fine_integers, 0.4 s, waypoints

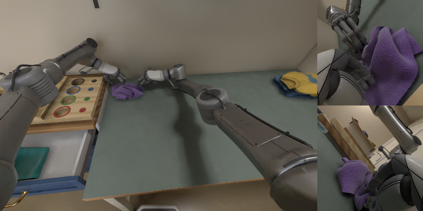R 773 99 810, 18 62 -76, -25 78 58, 0, tips 19 50 131, 26 61 136, 7 60 135, -11 55 131. L 806 257 802, 20 -10 -97, 7 99 -9, 38, tips 14 -24 134, 25 -78 135, 7 -77 135, -12 -78 131. Base. Head 0 46. Camera 138 1 1305, 69 0 -72, 0 -100 0
77254,9872,80973,-2579,27160,9371,0,1868,4996,13147,2554,6056,13560,683,5995,13451,-1124,5489,13132,80599,25679,80182,883,29281,-1463,3751,1414,-2373,13429,2471,-7757,13514,654,-7730,13504,-1164,-7780,13125,0,0,0,12,8010

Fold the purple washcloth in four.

77254,9900,80970,-2583,27162,9366,0,2168,7896,11449,2131,3908,12531,614,4957,12928,-1126,5481,13133,80617,25719,79872,879,29280,-1467,3715,1422,-2480,13430,2467,-7718,13509,653,-7634,13503,-1163,-7684,13123,-14,8,0,16,8004
